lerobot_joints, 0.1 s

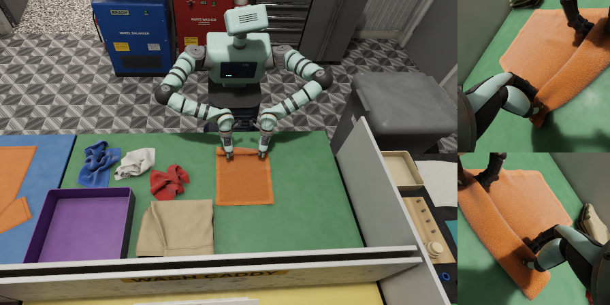R joints 96 49 -84 107 87 -83 102, 526 -67 826, -21 -2 -98, 97 12 -21, 18, tips 13 24 104, 18 55 105, 4 55 106. L joints 114 52 -109 109 86 -62 101, 525 97 825, -21 2 -98, -97 12 21, 10, tips 13 -30 103, 18 -52 105, 4 -54 105. Torso joints 161. Base. Camera 1321 -165 1953, -58 7 -81, 6 100 5
{"right_j1.pos": 95.8, "right_j2.pos": 49.2, "right_j3.pos": -84.4, "right_j4.pos": 107.0, "right_j5.pos": 87.0, "right_j6.pos": -83.1, "right_j7.pos": 102.1, "right_grip.pos": 22, "right_thumb_x.pos": 12.6, "right_thumb_y.pos": 24.3, "right_thumb_z.pos": 104.4, "right_index_x.pos": 17.7, "right_index_y.pos": 54.8, "right_index_z.pos": 105.3, "right_middle_x.pos": 3.6, "right_middle_y.pos": 54.7, "right_middle_z.pos": 105.6, "left_j1.pos": 113.7, "left_j2.pos": 52.2, "left_j3.pos": -108.9, "left_j4.pos": 109.5, "left_j5.pos": 86.2, "left_j6.pos": -61.8, "left_j7.pos": 101.2, "left_grip.pos": 13, "left_thumb_x.pos": 13.3, "left_thumb_y.pos": -30.3, "left_thumb_z.pos": 103.4, "left_index_x.pos": 17.9, "left_index_y.pos": -52.3, "left_index_z.pos": 104.6, "left_middle_x.pos": 3.7, "left_middle_y.pos": -53.6, "left_middle_z.pos": 104.7, "t1.pos": 161.3, "forward.pos": 0.0, "left.pos": 0.0, "turn_left.pos": 0.0}

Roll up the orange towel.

{"right_j1.pos": 94.9, "right_j2.pos": 49.8, "right_j3.pos": -84.7, "right_j4.pos": 109.6, "right_j5.pos": 80.3, "right_j6.pos": -83.0, "right_j7.pos": 105.9, "right_grip.pos": 27, "right_thumb_x.pos": 12.6, "right_thumb_y.pos": 21.8, "right_thumb_z.pos": 104.5, "right_index_x.pos": 17.7, "right_index_y.pos": 56.1, "right_index_z.pos": 105.3, "right_middle_x.pos": 3.7, "right_middle_y.pos": 55.8, "right_middle_z.pos": 105.5, "left_j1.pos": 112.9, "left_j2.pos": 52.8, "left_j3.pos": -108.9, "left_j4.pos": 111.9, "left_j5.pos": 78.1, "left_j6.pos": -62.5, "left_j7.pos": 107.4, "left_grip.pos": 27, "left_thumb_x.pos": 12.8, "left_thumb_y.pos": -21.3, "left_thumb_z.pos": 104.8, "left_index_x.pos": 17.9, "left_index_y.pos": -56.0, "left_index_z.pos": 105.3, "left_middle_x.pos": 3.7, "left_middle_y.pos": -56.6, "left_middle_z.pos": 105.6, "t1.pos": 161.2, "forward.pos": -0.1, "left.pos": -0.1, "turn_left.pos": 0.0}
